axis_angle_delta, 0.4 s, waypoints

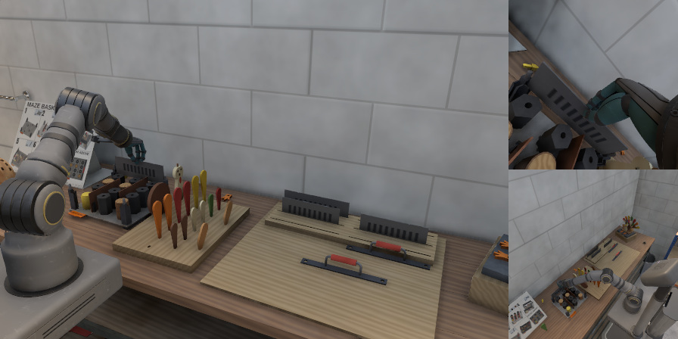R 650 246 135, 18 0 -98, 98 2 18, 0, tips 13 33 104, 17 43 105, 4 44 105. Base. Camera -409 -699 657, 84 39 -38, 43 -90 1

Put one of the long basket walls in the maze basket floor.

position: -0.1 -0.1 -1.7; rotation: 0.13 -0.99 0.01 1.8; gripper: 0.0; thumb: 0.2 1.2 -0.5; index: 0.0 -0.7 -0.3; middle: 0.0 -0.4 -0.2
base: 0.0 0.0 0.0
